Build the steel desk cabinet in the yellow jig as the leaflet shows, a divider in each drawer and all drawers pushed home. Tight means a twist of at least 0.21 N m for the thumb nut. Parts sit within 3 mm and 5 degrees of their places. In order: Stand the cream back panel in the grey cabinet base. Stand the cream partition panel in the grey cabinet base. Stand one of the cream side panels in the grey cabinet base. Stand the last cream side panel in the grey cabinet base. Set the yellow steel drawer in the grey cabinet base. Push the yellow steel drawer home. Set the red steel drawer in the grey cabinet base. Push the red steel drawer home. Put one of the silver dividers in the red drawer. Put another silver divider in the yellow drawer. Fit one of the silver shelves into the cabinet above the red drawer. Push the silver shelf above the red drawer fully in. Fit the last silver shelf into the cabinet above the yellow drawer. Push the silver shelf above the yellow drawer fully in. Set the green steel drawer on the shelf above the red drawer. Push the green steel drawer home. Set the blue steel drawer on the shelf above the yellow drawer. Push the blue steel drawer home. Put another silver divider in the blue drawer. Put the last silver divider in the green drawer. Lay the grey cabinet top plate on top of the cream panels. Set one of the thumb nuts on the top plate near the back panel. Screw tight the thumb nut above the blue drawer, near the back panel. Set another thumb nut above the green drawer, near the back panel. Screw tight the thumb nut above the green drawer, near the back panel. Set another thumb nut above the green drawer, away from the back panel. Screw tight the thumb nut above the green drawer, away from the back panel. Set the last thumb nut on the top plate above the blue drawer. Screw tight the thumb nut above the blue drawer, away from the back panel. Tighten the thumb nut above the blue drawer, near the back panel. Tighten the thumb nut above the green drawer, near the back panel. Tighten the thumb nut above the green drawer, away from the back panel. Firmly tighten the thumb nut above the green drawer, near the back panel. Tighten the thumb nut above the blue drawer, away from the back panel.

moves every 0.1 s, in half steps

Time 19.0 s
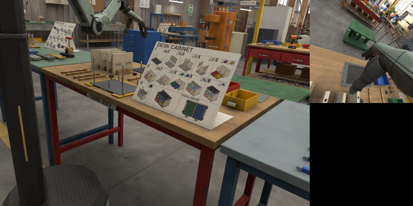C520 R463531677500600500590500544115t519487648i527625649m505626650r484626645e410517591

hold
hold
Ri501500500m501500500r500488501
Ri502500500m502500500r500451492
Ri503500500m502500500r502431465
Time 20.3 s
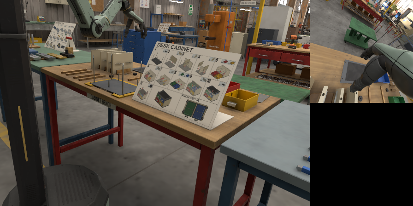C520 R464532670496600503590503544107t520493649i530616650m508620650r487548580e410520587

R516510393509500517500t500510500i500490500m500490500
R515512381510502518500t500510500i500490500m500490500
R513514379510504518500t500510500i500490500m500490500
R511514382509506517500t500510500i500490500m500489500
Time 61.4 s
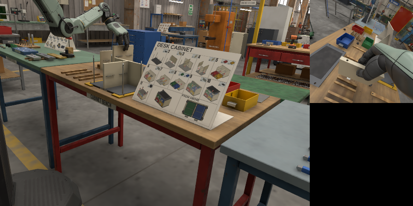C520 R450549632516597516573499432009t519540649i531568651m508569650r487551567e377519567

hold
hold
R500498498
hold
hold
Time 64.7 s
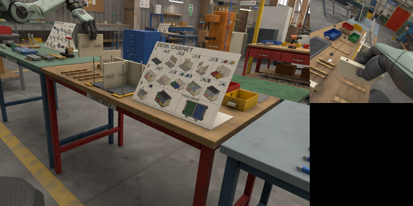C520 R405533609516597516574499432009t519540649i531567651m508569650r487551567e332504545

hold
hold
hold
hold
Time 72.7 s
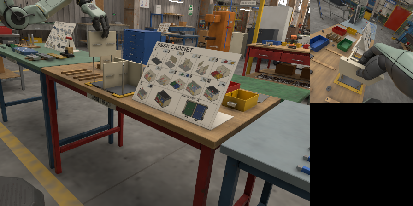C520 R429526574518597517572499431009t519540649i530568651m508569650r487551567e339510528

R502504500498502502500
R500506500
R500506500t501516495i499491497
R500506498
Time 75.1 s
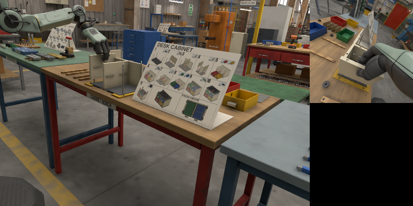C520 R429557575518597516571499430009t519540649i531568651m508569650r487551567e334514523

R498538500500500500500
R498520498
Rt503515495
hold
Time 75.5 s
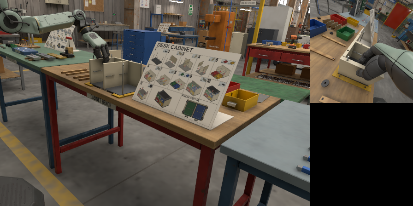C520 R429561574517597516571499430009t519540649i531568651m508569650r487551567e334514523

hold
R498500500t502512497i499493498m500495498
Rt500504499i500498499m500498499
Rt499500500i499500500m500501500
R500498500t500499500i499501500
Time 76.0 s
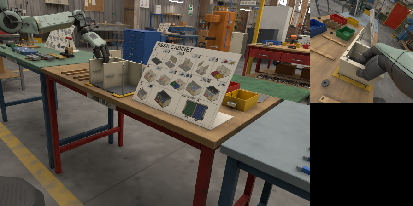C520 R429562575517597516571499430011t519539649i532569651m508569650r487551567e334514522

Ri500501500m500501500
Rt500499500m500501500
Rt500497500i500503500m500503500
Rt500494500i500507500m500506500r500499503
Rt500493500i500510500m500508500r500497507
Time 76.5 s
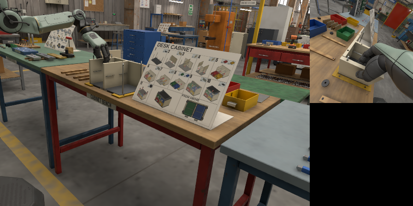C520 R429561575517597516571499430019t519535649i531573651m508574650r487551568e334514523

Rt500497499i500507499r500497508
Rr500499507
Rr500500505
hold
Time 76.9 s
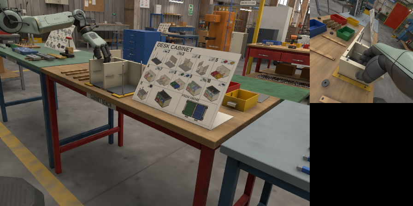C520 R429561575517597516571499430029t519532648i531580650m508580650r487548578e334514523

Rr500500502
hold
hold
R500476500i500501500m500501500
R498452500500498500500
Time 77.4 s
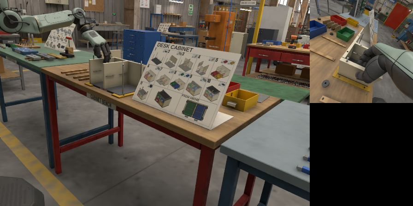C520 R429558575518597516572499430029t519532648i531580650m508580650r487548580e334514523

R491444508500486500500
R483450516500472502500
R474468523500462502500
R469488527500454500500
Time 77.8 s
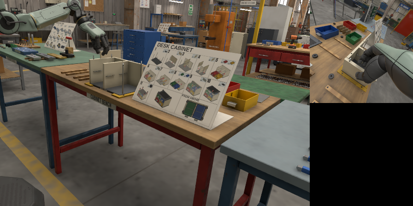C520 R424549579512597520586500449029t519532648i531581650m508581650r487548580e331515520

R465500527500450500500
R465500529502450500500
R465498529502452500500
R465500527502452500500
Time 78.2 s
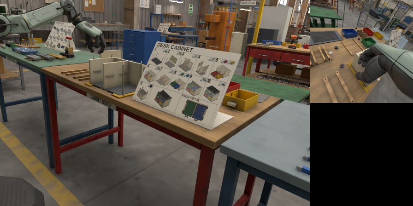C520 R416548585505597523599499484030t519532648i531581650m508581650r487548580e325518514

R463500530502450500500
R467500527502454500500
R478500514502472500500
hold
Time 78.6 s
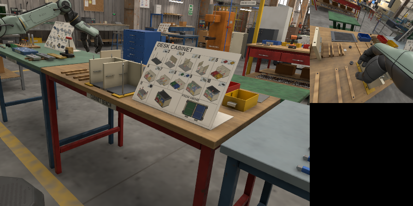C520 R410548590499597524599498511030t519532648i531581650m508581650r487548580e322519510

hold
hold
hold
hold
R500502502
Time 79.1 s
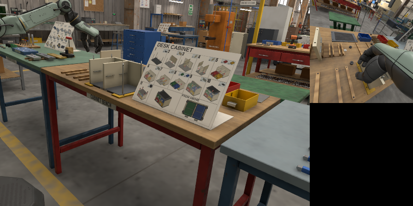C520 R410549590499597524599498511030t519532648i531581650m508581650r487548580e322519510

hold
hold
hold
B502500500
B510500500
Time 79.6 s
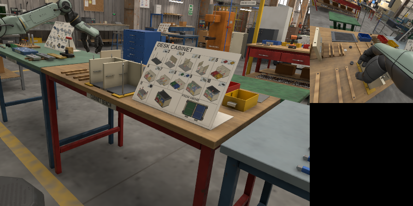C520 R410549590499597524599498511030t519532648i531581650m508581650r487548580e323519510

B520500500
B529500500
B538500500
B546500500
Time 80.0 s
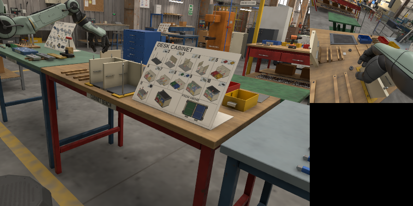C520 R421549596499597524599498511030t519532648i531581650m508581650r487548580e334519516

B552500500
B555500500
B558500500
B558500501
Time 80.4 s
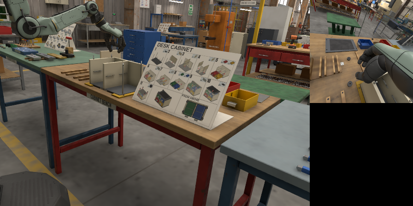C520 R443549606499597524599498511030t519532648i531581650m508581650r487548580e355519527

B556500501
B552500500
B547500500
B539500500
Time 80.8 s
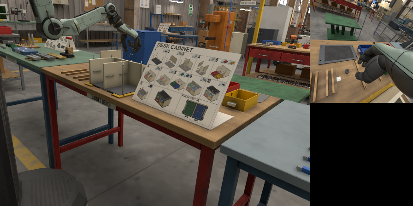C520 R464549617498597524599499511030t519532648i531581650m508581650r487548580e376519537

R498498498500500500500 B531500500
B522500500
B512500500
hold
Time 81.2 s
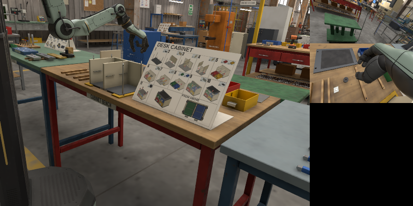C520 R473549622498597524599499511030t519532648i531581650m508581650r487548580e386519542

hold
hold
hold
R502502502
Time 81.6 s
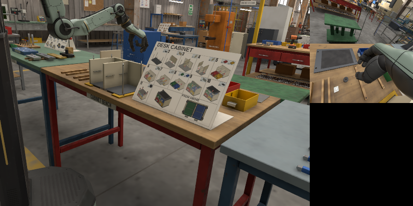C520 R473549622499597524599499511030t519532648i531581650m508581650r487548580e386519542

hold
hold
hold
hold
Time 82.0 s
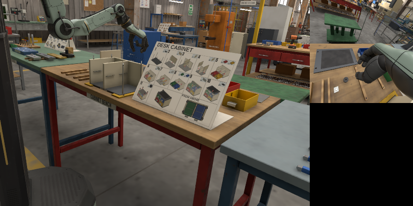C520 R473549622499597524599499511030t519532648i531581650m508581650r487548580e386519542

hold
R485498517498478502500
R469494530498456502500
R464490536498448502500
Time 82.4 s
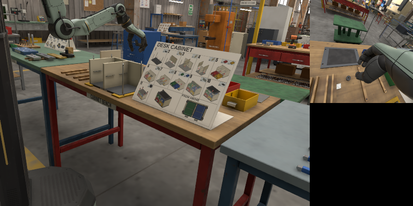C520 R469548625494597523596500528030t519532648i531581650m508581650r487548580e386519542

R462490536498446502500
R462492536500446502500
R464494536500448502500
R464494534500448502500
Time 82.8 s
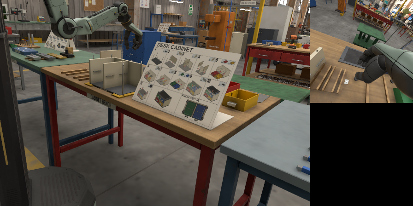C520 R461547633485597517577501563030t519532648i531581650m508581650r487548580e389518544

R462492534500448502500
R462494534500448502500
R462492536500446502500
R462494534500446502500
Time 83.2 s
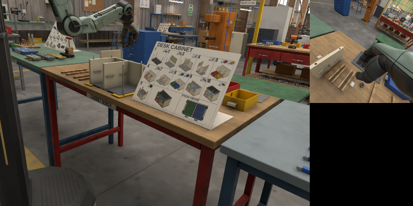C520 R452545640479597509546502589030t519532648i531581650m508581650r487548580e395516550

R462494534500448502500
R460494534500448502500
R460494534500448502500
R459494532502448502500
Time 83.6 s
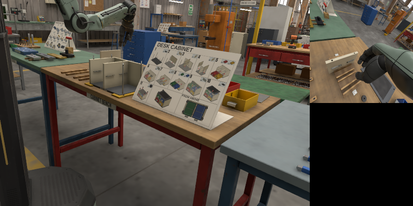C520 R443544648477597500507502600030t519532648i531581650m508581650r487548580e401511558

R459494532502448502500
R459496532500448502500
R459498532501448504500
R459500532503448504500
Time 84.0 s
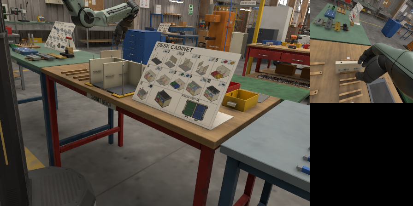C520 R434543654478597491467501594030t519532648i531581650m508581650r487548580e406505569

R461502530502448502500
R459508530502448502500
R461516528503452504500
R471532520502466502500
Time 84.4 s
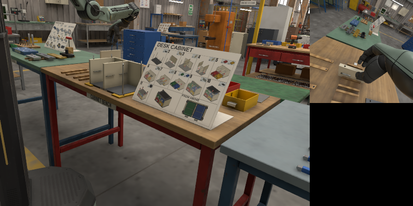C520 R425546661481597485433498574030t519532648i531581650m508581650r487548580e410495581

R484542511502482502500
R494530501
R500508500500500500500
hold
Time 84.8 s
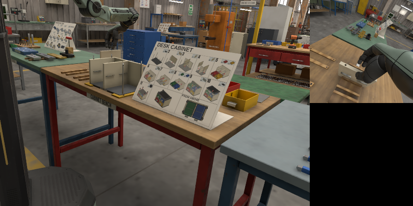C520 R423552662481597484427497568030t519532648i531581650m508581650r487548580e410492584

hold
hold
R500522500
R500544500
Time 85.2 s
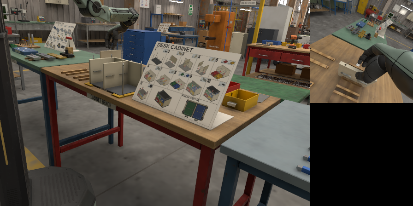C520 R423553662481597484427498568030t519532648i531581650m508581650r487548580e410492585

R500548500
R502540500
R502522500
hold
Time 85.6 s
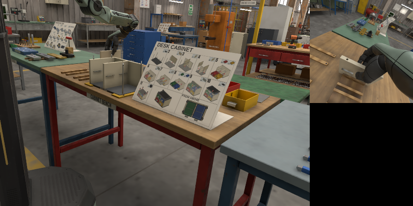C520 R423562662481597483427498568030t519532648i531581650m508581650r487548580e412490586

R500498500502500498500
Ri500498500m500498500
Rt500504501i500495500m500494500
hold
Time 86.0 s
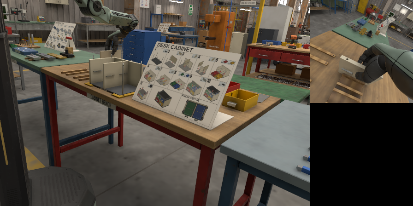C520 R423562662482597484427498568026t519533649i531579650m508578650r487548580e411491585

Rt500504500i500495500m500494500
Rt500506500i500495500m500494500
R500500500i500495500m500494500
Rt500505500i499495500m500494500
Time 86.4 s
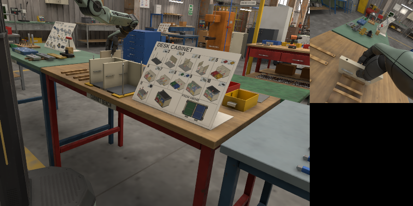C520 R423562662482597484427498568013t519539649i531572650m508571650r487548580e411491585

Rt500501500i499495500m500499500
Ri500494500m500500499
Rt501506498i500499499m500496498
Rt501512497i499497499m499493498r500500498
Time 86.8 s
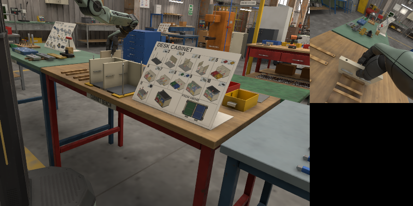C520 R423562662482597484427498568011t519539649i531569651m508569650r487548580e411491585

Rt501517495i498495497m499492497r500500496
Rt501517495i499493497m499492496
Rm500491496r500500496
R500500500r500500497
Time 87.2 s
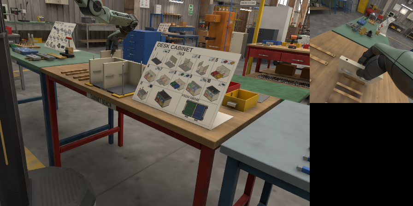C520 R423562662482597484427498568009t519541649i531569650m508569650r487548575e411491585

Rr500500497
Rr500501497
R500496500
R500472500r500501497
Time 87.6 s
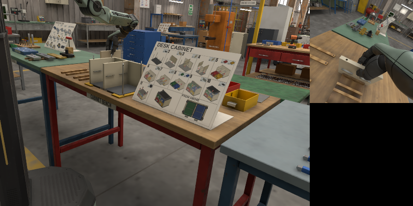C520 R423562662482597484427498568009t519541649i531569650m509569650r487549571e411491585

R502446498500502500500
R506438487500508500500t502516495r500501497
R511440475498516500500
R516446466498524500500
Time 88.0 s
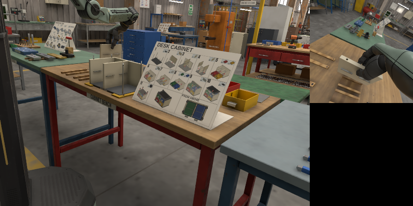C520 R425550660482597485432498573009t520541649i531569650m509569650r487550568e409496580

R522456455500532498500r500501499
R526466446498536498500
R529470439498540498500
R534472432498546498500
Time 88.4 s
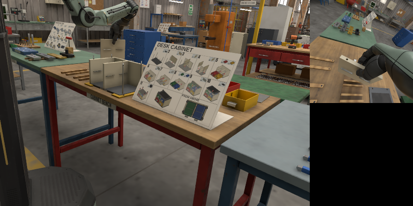C520 R430541649480597490454500589009t520541649i531569650m509569650r487551567e405506566

R535474428498550498500
R534474426496552499500
R536476426496552499500
R536478426496552499500
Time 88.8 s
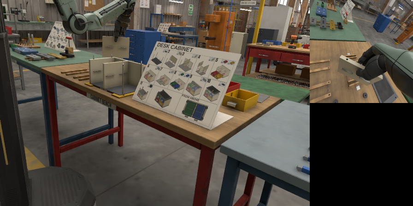C520 R438535632478598497493501600009t520541649i531569650m509569650r487551567e398514552

R534480426496554499500
R534480426495554497500
R534480424495552497500
R534480424498552498500
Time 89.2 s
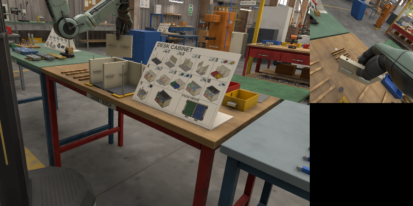C520 R446531616480598504534503594009t520541649i531569650m509569650r487551567e391519541

R534480424498552498500
R534482424496552499500
R532482424496552501500
R532482424496554501500
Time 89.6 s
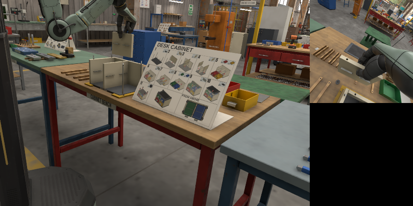C520 R453527599483598511569504572009t520541649i531569650m509569650r487551567e384521534

R532482424496554499500
R530482423496552499500
R530482423498552500500
R530484423498554500500
